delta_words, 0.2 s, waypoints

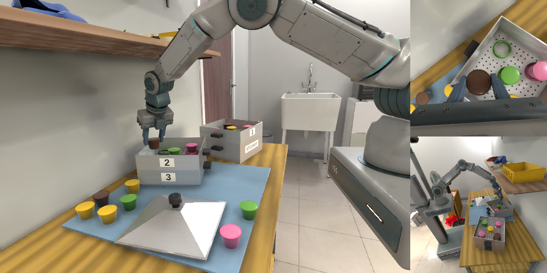R -194 218 773, -25 90 35, 82 0 57, 47. Camera 382, -1 27 96, 100 4 0

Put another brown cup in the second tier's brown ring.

R down 26 close 1
